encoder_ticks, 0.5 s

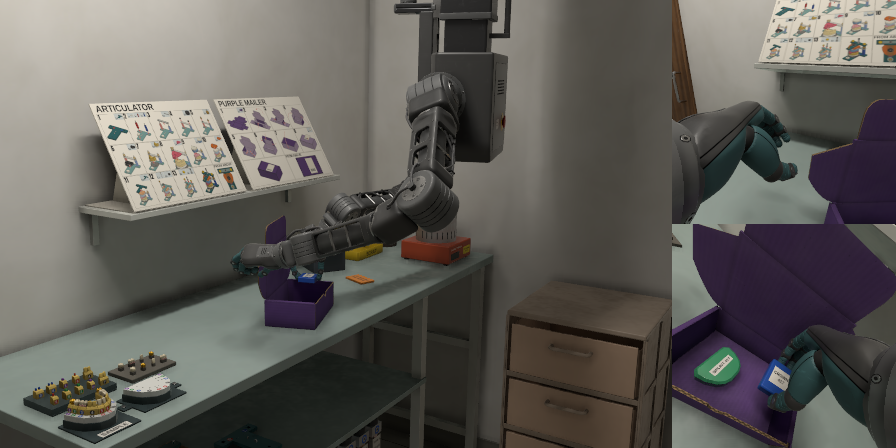R joints 22 14 -67 95 -7 -73 64, 431 46 104, 0 0 -100, 99 11 0, 45, tips 15 11 124, 24 71 125, 6 71 125, -10 42 56. L joints -23 54 -14 108 -47 -9 136, 478 313 182, 47 -55 -69, -88 -33 -33, 35, tips 15 -22 125, 23 -72 125, 6 -72 125, -10 -40 67. Torso joints 589. Base. Camera -300 1972 671, 31 -93 -20, -95 -32 0
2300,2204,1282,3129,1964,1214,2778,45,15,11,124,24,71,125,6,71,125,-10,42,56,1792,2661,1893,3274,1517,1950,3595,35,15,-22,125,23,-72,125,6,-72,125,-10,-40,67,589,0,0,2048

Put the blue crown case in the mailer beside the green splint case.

2287,2150,1256,2945,1910,1348,2837,30,16,31,121,23,62,123,6,61,122,-10,42,56,1792,2660,1894,3272,1516,1952,3594,35,15,-21,124,23,-72,125,6,-72,125,-10,-40,67,589,0,0,2048
